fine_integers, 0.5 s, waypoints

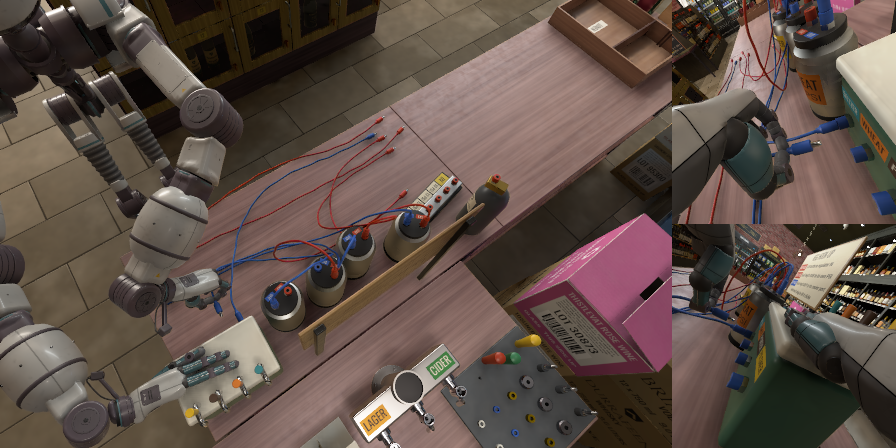R 980 -96 110, 9 46 -88, 22 86 47, 33, tips 65 130 91, 38 177 120, 6 190 126. L 818 34 103, 12 1 -99, 11 -99 0, 0, tips 25 -47 133, 30 -64 136, 9 -56 78. Base. Camera 1188 134 1184, -30 27 -91, 58 81 4
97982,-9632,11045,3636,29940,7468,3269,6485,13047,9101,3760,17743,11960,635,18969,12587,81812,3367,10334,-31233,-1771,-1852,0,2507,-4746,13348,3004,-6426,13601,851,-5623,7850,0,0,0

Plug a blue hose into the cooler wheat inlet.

98150,-9718,7647,3410,29800,7365,1767,6729,12911,9134,3753,17490,12260,836,18071,13385,83957,1595,6591,-31162,-2172,-1724,0,2599,-6051,12646,3096,-5228,12797,853,-5621,7861,9,3,1
